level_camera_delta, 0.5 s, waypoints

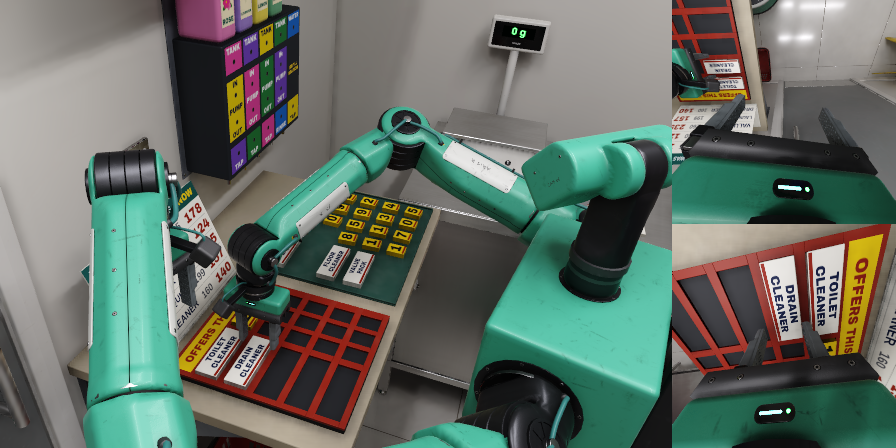R -108 771 752, 0 100 0, -94 0 34, 53. L -210 520 528, 0 100 0, -52 0 -85, 110. Camera 1730, 3 56 83, 100 -5 0

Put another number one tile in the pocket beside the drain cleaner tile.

R603493677500499500500 L500500501500500500500
